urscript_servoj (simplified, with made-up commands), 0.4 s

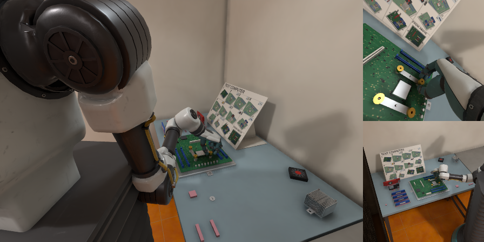R joints 13 -1 85 -37 -83 67, 469 -320 57, 1 -3 -100, 39 -92 3, 20, tips 14 29 124, 24 64 125, 7 65 126, -10 41 58, -22 41 52. Torso joints 424. Base. Camera -192 -312 510, 90 16 -41, 15 -99 -6
servoj([0.2263, -0.0231, 1.4921, -0.6428, -1.4440, 1.1615])
rq_move(202)
set_thumb([0.014, 0.029, 0.124])
set_index([0.024, 0.064, 0.125])
set_middle([0.007, 0.065, 0.126])
set_ring([-0.010, 0.041, 0.058])
set_little([-0.022, 0.041, 0.052])
set_torso([0.424])
set_base([0.000, 0.000, 0.0000])

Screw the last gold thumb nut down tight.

servoj([0.0490, 0.2050, 1.7658, -0.0044, -1.1586, 0.3401])
rq_move(201)
set_thumb([0.015, 0.030, 0.124])
set_ring([-0.010, 0.040, 0.064])
set_little([-0.022, 0.040, 0.058])
set_base([0.000, 0.000, -0.0001])
